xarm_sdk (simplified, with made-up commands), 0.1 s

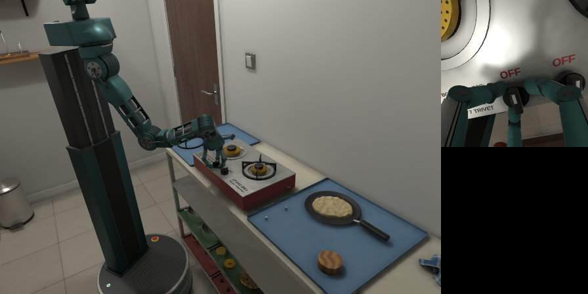R 445 190 98, 2 3 -100, 29 -96 -2, 27, tips 0 -19 151, 20 12 150, -20 12 150. Base. Camera 1087 -794 789, -47 76 -46, 87 50 -7
arm.set_servo_cartesian([444.9, 190.2, 98.2, -179.0, -1.7, 16.7])
arm.set_gripper_position(156)
arm.move_thumb(0.0, -19.2, 150.7)
arm.move_index(20.0, 11.5, 150.5)
arm.move_middle(-20.3, 11.7, 149.9)
base.move(0.0, 0.0, 0.0)

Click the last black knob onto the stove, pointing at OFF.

arm.set_servo_cartesian([446.7, 190.2, 88.2, -179.3, -0.9, 16.7])
arm.set_gripper_position(134)
arm.move_thumb(0.0, 14.5, 129.0)
arm.move_index(-19.9, -11.4, 117.7)
arm.move_middle(20.6, -12.2, 116.6)
